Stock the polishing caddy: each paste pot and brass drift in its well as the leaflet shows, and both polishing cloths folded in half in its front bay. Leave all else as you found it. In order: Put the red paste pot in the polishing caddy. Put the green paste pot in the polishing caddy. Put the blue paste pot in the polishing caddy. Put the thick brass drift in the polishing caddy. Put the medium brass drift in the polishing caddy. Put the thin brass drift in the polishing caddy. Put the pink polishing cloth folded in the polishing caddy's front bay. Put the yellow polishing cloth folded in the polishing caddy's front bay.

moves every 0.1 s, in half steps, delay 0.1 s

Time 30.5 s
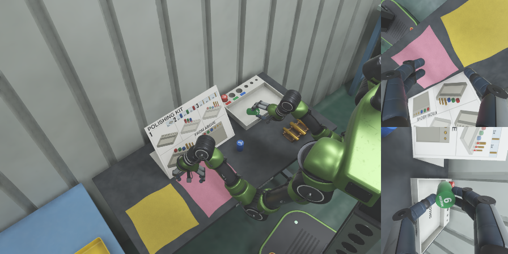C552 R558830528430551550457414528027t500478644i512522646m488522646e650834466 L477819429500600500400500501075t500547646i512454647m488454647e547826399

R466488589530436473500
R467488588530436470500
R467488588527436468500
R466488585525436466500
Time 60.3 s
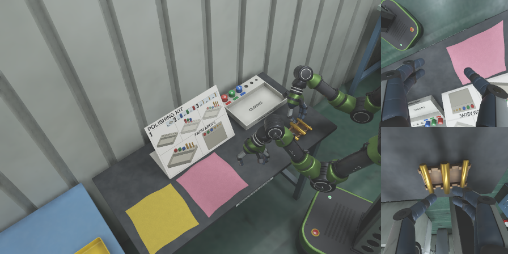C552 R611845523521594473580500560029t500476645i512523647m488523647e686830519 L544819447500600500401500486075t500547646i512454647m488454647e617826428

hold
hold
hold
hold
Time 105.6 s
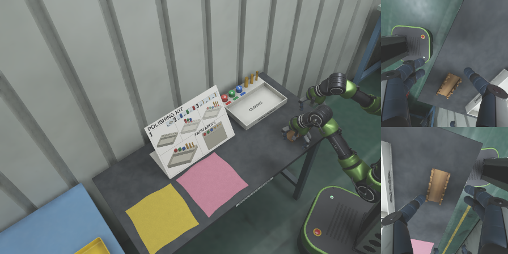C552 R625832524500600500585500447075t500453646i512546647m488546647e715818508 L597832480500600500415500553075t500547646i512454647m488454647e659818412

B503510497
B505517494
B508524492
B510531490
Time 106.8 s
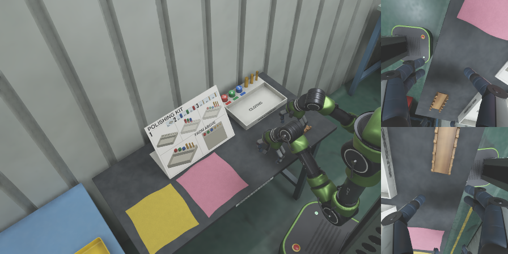C552 R595832503500600500579500438075t500453646i512546647m488546647e685818479 L563832462500600500421500562075t500547646i512454647m488454647e621818389

B523570477
B524571476
B524572476
B523571477
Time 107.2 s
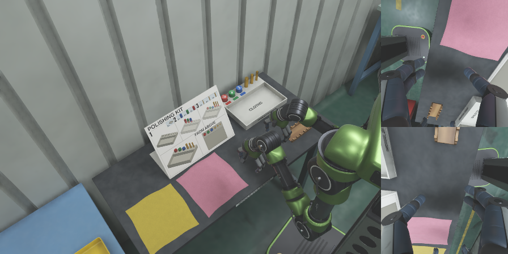C552 R575832490500600500574500433075t500453646i512546647m488546647e664818461 L540832452500600500426500567075t500547646i512454647m488454647e593818376

B523570477
B523569477
B522566478
B521563479
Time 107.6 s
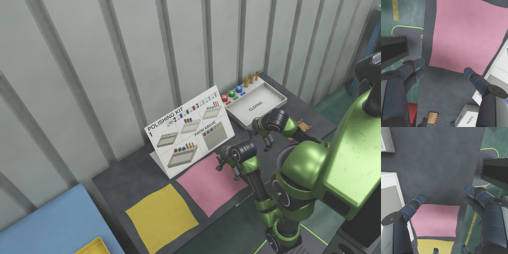C552 R554832479500600500570500428075t500453646i512546647m488546647e640818445 L517832443500600500431500572075t500547646i512454647m488454647e564818364

B519559481
R504500500 B518555482
B516549484
B514544485
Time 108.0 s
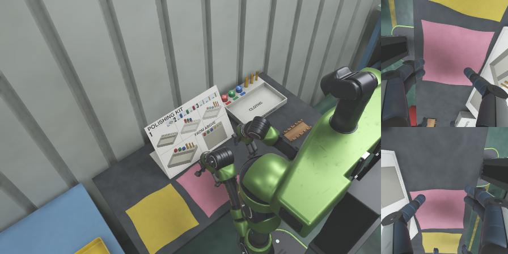C552 R536832471500600500566500424075t500453646i512546647m488546647e620818432 L497832437500600500435500576075t500547646i512454647m488454647e539818355

B512538487
B510532489
B508524492
B506518494
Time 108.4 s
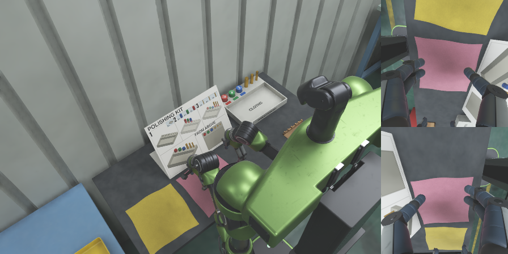C552 R524832467500600500563500422075t500453646i512546647m488546647e606818424 L484832435500600500437500578075t500547646i512454647m488454647e522818350

B504511497
hold
hold
hold
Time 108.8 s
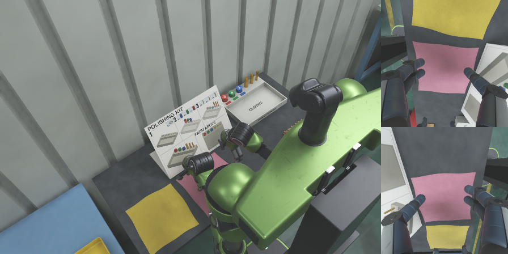C552 R521832466500600500562500422075t500453646i512546647m488546647e602818421 L481832434500600500438500578075t500547646i512454647m488454647e517818349

hold
hold
hold
R499522497 L499522497
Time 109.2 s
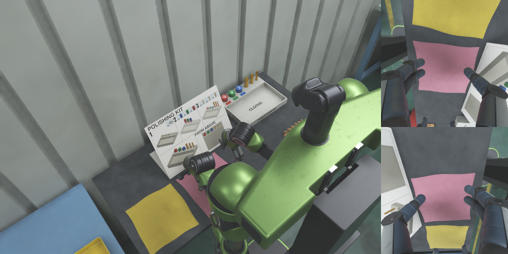C552 R522832466500600500562500422075t500453646i512546647m488546647e602818421 L481832434500600500438500578075t500547646i512454647m488454647e517818349

R500546496 L499546497
R499582493 L498580495
R497604492 L496604494
R495616491500502500500 L495616493
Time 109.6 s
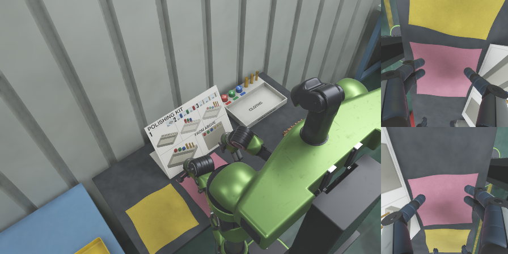C552 R521840466500600500562500422075t500453646i512546647m488546647e604818420 L481840434500600500438501578075t500547646i512454647m488454647e518818347

R496614494 L496616494502502501500
R498596495 L497598496
R502578496 L499578497
R501560498 L501560498
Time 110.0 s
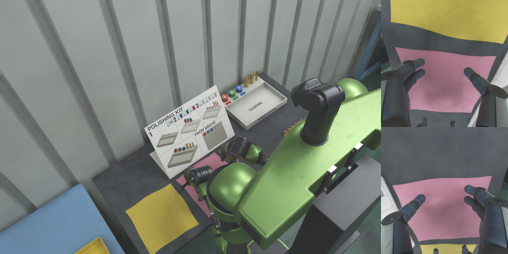C552 R521857465501600500561499421075t500453646i512546647m488546647e609818418 L480857433500600500438500579076t500547646i512454647m488454647e520817341

R501548498 L501548498
R501532498 L502532496
R502518496 L502518496
hold
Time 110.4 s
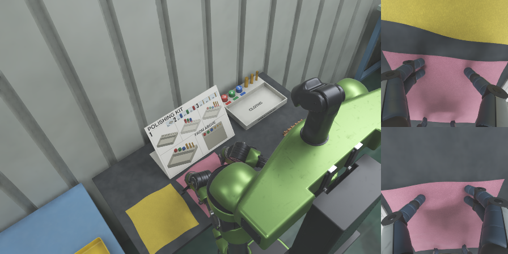C552 R520864465500600500561500421075t500453646i512546647m488546647e610818418 L480864433500600500439500579076t500547646i512454647m488454647e521817339

hold
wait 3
R502502501 L501502498
hold
R503504499 L501504498
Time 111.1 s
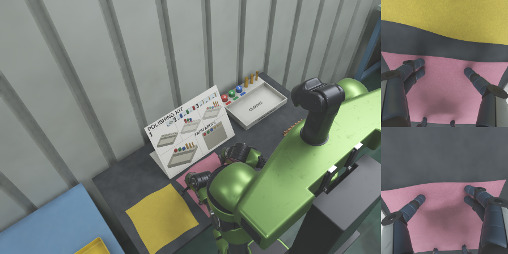C552 R521865465500600500562500421075t500453646i512546647m488546647e610818418 L480865433500600500439500579076t500547646i512454647m488454647e521817339

R501504498
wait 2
Ri500499500
Li500499500
Lm500499500
Rt500499500m500501500
R503504499t500505500i500495500m500495500 Lt500495500i500505500m500505500
L503502499
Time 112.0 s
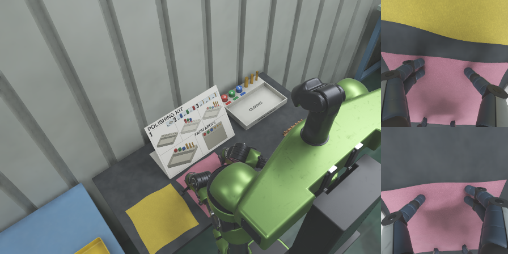C552 R520865465500600500561500421075t500453646i512546647m488546647e610818418 L480865433500600500439500579076t500547646i512454646m488454647e521817339

Lt500495500i500505500
Rt500505500i500495500m500495500 L500504500t500495500i500505500m500505500
Rt500505500i500495500m500495500 Lt500495500i500505500m500505500
Rt500505500i500499500m500495500 Lt500495500i500505500m500505500
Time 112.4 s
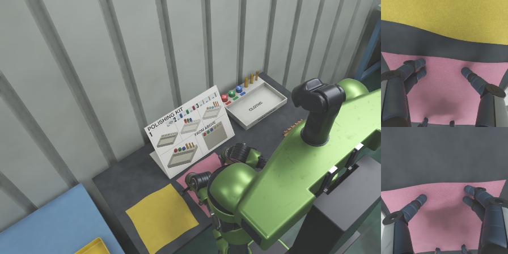C552 R521865465500600500561500421069t500457646i512545646m488543647e610818418 L480865433500600500439500579067t500541646i512456646m488457646e521817339

Rt500505500m500495500 Lt500495500
R500506500t500505500m500495500 Lt500495500
Rt500505500 Lt500495500i500505500m500505500
Rt500505500m500495500 Lt500495499i500501500m500501500
R501504498i500499500 Lt500495499
Rt500505500 Lt500495500
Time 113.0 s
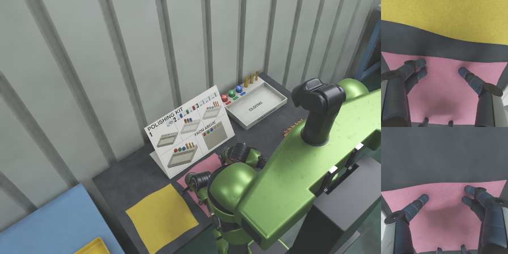C552 R521865465500600500562500421065t500460646i512546646m488541647e610818418 L480865433500600500439500579060t500535645i512457646m488458646e521817339

Rm500499500 Lt500496500
Rt500505500 Lt500496500
R503506499 Lt500495500
Rt500505499 L503504499m500501500
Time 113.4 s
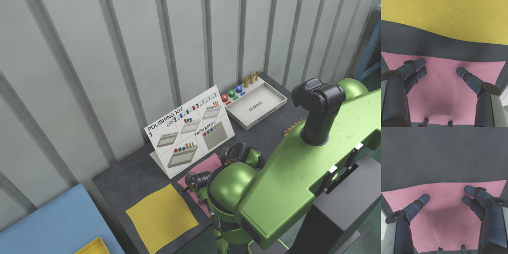C552 R520865465500600500562500421064t500462646i512546646m488541647e610818418 L480865433500600500439500579057t500532645i512456646m488458646e521817339

Rt500501499 Lt500495500i500501500
Rt500513497i500489500m500490499 Lt500495500
R501504498t500524493i500479498m500480497 Lt500495500
Rt500531489i500472496m500473495 Lt500495500
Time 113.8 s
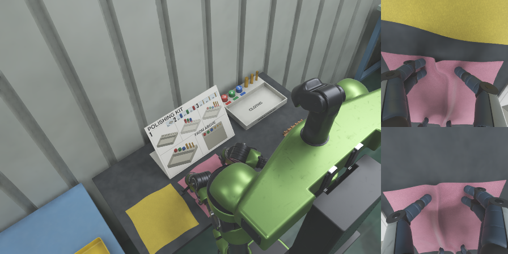C552 R521865465500600500561499421053t500470644i512544646m488538646e610818418 L480865433500600500439500579053t500528646i512456646m488458646e521817339

Rt500525491i500471495m500476495 Lt500494500
Rt500517494i500477495m500481495 Lt500493498i500505500m500505500
R502502501t500511497i500484496m500486496 Lt500482493i500516499m500515498
R503502499t500509499i500488497m500489497 Lt500473487i500525496m500525496
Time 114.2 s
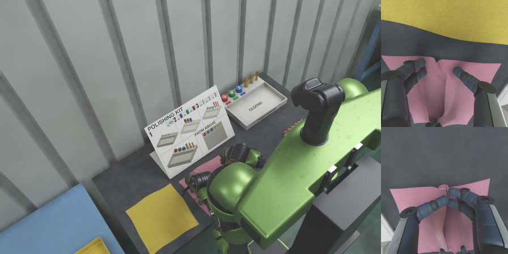C552 R520866465500600500561500421000t500500634i512513642m488509640e610818418 L480865433500600500439500579047t500522645i512457646m488459646e521817339

R503504499t500507499i500491498m500490498 Lt500475487i500528495m500526495
Rt500508498i500492498m500490498 Lt500482492i500524495m500519496
Rt500509497i500490497m500489497 Lt500489498i500515497m500513497
Rt500510496m500488496 L500502500t500493501i500510498m500510498
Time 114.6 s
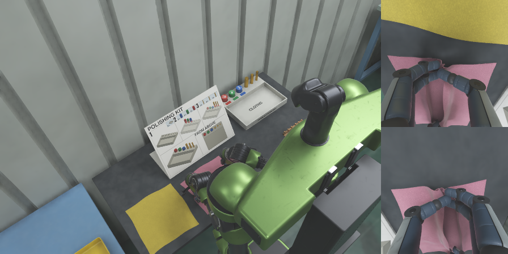C552 R520866465500600500561500421000t500503636i512509642m488507642e610818418 L480866433500600500439500579000t500494632i512485641m488486641e521817339

Rt500510495i500488496m500487495 Lt500493500i500510498m500509498
Rt500511494i500487495m500486494 L501504498t500492498i500512497m500511497
Rm500486494 Lt500491496i500513495m500511496
R502506501t500512494 Lt500490495i500515495m500512496
Rt500512493i500487494 L500504500t500489494i500515494m500513495
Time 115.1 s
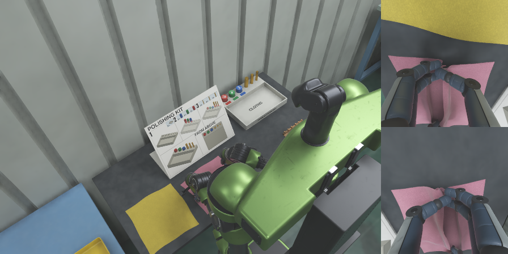C552 R520865465500600500561500421000t500504637i512508643m488505643e610818418 L480866433500600500439500579000t500491636i512486644m488489643e521817339

Ri500486494m500486493 Li500516494
Rt500512493m500485493 Lt500490494m500513495
R502506501 L500504500t500490494
Lt500489493i500514494m500514494
Rt500513492i500485493m500485493 Li500515494
hold
Lt500489493
hold
Lm500515494
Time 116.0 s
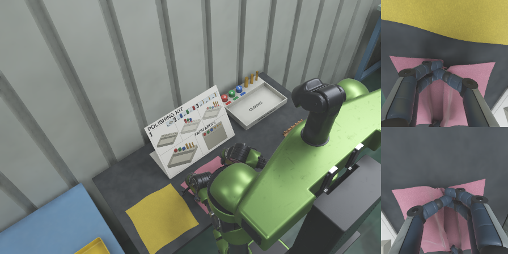C552 R520865465500600500561500421000t500505638i512509643m488505643e610818418 L480866433500600500439500579000t500489637i512489644m488490644e521817339

hold
Li500516494
Lt500488492
R503498499 L499496502
R502484501 L499482502m500515493
R502462501 L499464502i500516493m500516493
R502440501t500513492 L500444500t500487491
R503418499t500513492i500486494m500484492 L501424498
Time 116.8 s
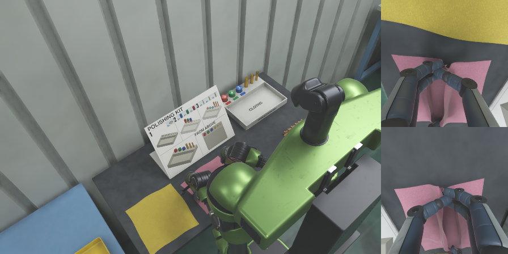C552 R520862465500600500561500421000t500505638i512507643m488505643e610818418 L480863433500600500439500579000t500489637i512490644m488490644e521817339

R502402496 L502404496i500516493
R502406496t500491507i500502503m500501503 L502408496
R501434498t500492507i500501503 L501434498m500516492
Rt500491506m500499502 Lt500491492
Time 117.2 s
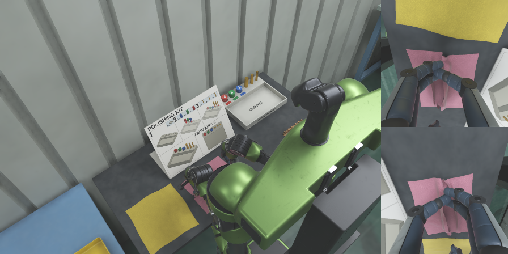C552 R521849465500600500561500421000t500502641i512508645m488506646e608818419 L480850433500600501439499579000t500489638i512490644m488490644e520818341

Ri500496500
Rt500501500i500495498m500494498 Lt500493494i500514494m500514494
Rt500498501i500498499m500498499 Lt500498498i500508497m500509497
Rt500497501 Lt500503501i500503499m500503499
Rt500496501m500499499 Lt500508504i500498501m500498501
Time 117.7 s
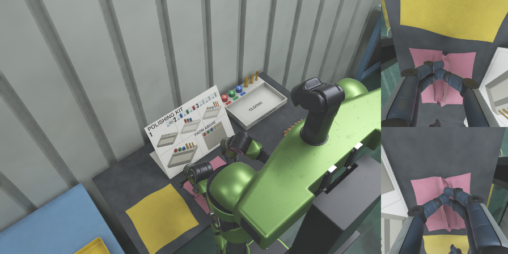C552 R521846465500600500562500421000t500500643i512507647m488505647e607818419 L480847433500600500439500579000t500491638i512491644m488491644e520818342

Lt500512506i500494502m500494502
Li500494502
R501502498 L501502498
R501512498t500491502i500504500m500505500 L503510499t500510503i500495501m500495501
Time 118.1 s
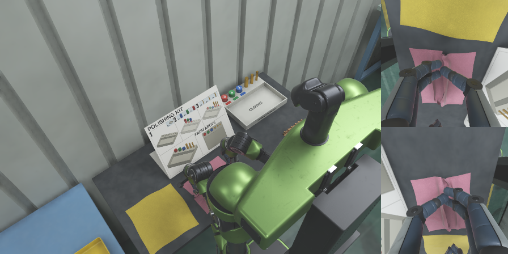C552 R521846465500600500562500421000t500499643i512507646m488504647e607818419 L480847433500600500439500579000t500502643i512486646m488487646e519818342

R502522501t500481503i500512501m500515501 L503520499t500517502i500493501m500492501
R501532503t500477502i500516500m500518500 L503528499t500521501i500491500m500490500
R501536503t500483501i500513500m500516500 L503532499m500493500
R499536502m500509500 L503532499t500508500i500497500
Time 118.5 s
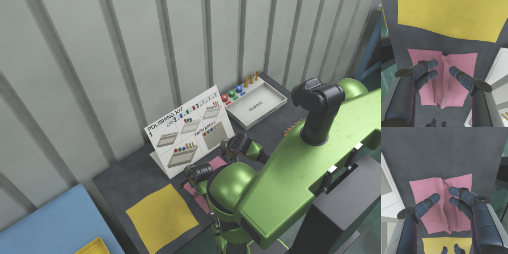C552 R521849465500600500561500421022t500480645i512519647m488518647e607818419 L480850433500600500439500579025t500521645i512478647m488478647e520818342

R499536502t500497500 L503532499i500499500m500499500
R499536502 L502532501
R501532503m500500499 L502530501
R502522501
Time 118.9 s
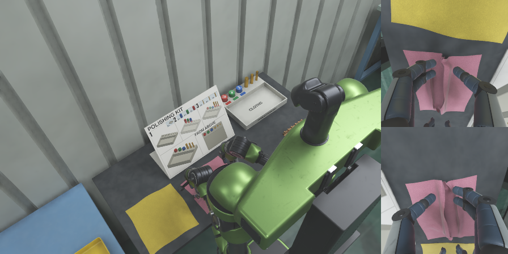C552 R520855466501600500562500421032t500474645i512524647m488524647e608818419 L480855434500600500439500579032t500525645i512476647m488476647e520817340

R502512501
hold
hold
L501500498
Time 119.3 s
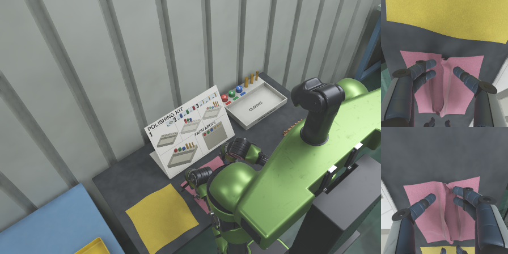C552 R520858466500600500562500421032t500474645i512524647m488524646e609818418 L480857434500600500439500579032t500525645i512476647m488476647e520817340

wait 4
L500500500
hold
hold
hold
R501500498
R501508498 L503506499
R501518498 L504516497
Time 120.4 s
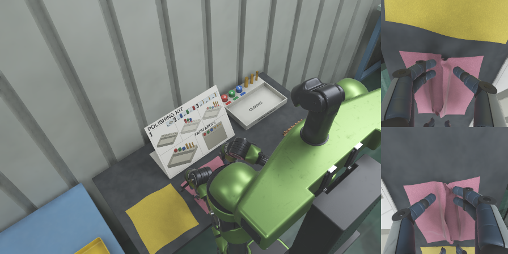C552 R520858466500600500561500421032t500474645i512524647m488524646e609818418 L480858434500600500439500579032t500525645i512476647m488476647e520817340

R501526498 L504524497
R501530498 L502528496
R501530498 L501528498
R501526498 L501528498
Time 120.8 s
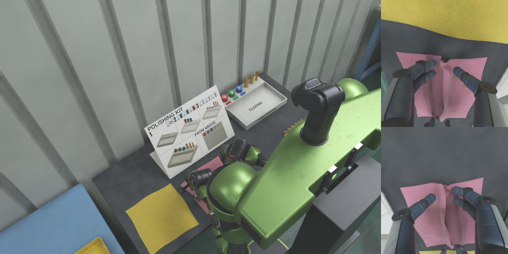C552 R520861466500600500562500421032t500474645i512524647m488524646e609818418 L480861434500600500439500579032t500525645i512476647m488476647e520817340

R501520498
hold
Rm500500501
hold
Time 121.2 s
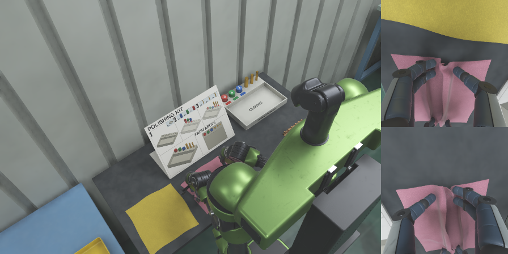C552 R520864466500600500562500421032t500474645i512524647m488524646e609818418 L480864434500600500439500579032t500525645i512476647m488476647e521817339

hold
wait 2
L501500498
L501502498
R501500498
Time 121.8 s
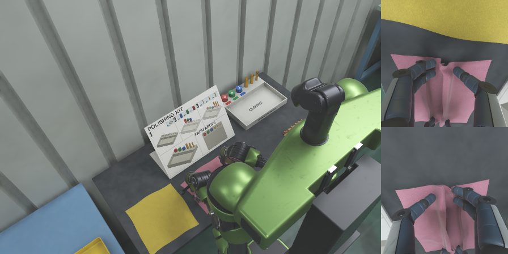C552 R520865466500600500561500421032t500474645i512524647m488524647e609818418 L480864434500600500439500579032t500525645i512476647m488476647e521817339

R501502498 L503504499
hold
hold
hold
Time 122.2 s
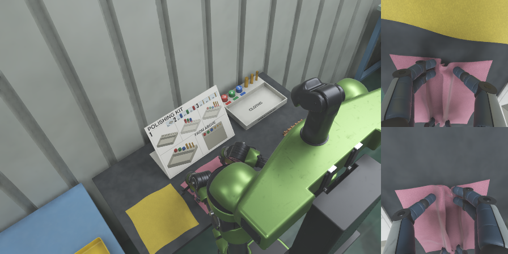C552 R520865466500600500562500421032t500474645i512524647m488524647e609818418 L480865434500600500439500579032t500525645i512476647m488476647e521817339

Rt500504500i500496500m500495500 Lt500496500i500504500m500504500
Rt500512500i500488500m500487500 L501500498t500489500i500512500m500512500
Ri500488500 Lt500489500i500512500m500512500
Rt500503499i500497499m500496498 L501502498t500498499i500504499m500502499
R502502501t500509496i500493497m500490496 Lt500491497i500509497m500507497
